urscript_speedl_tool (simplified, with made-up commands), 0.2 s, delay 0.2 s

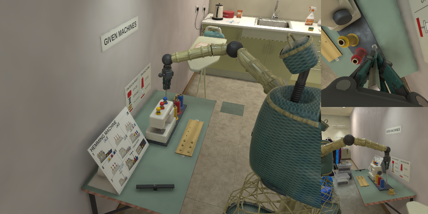R 64 959 1810, -1 100 1, -44 -1 90, 6. Base. Camera 1933, 1 54 84, 100 -2 0

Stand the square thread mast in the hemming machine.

speedl(in_tool([-0.003, 0.000, 0.073, 0.00, 0.00, 0.00]), a=5)
rq_move(255)
set_base([0.000, 0.000, 0.00])
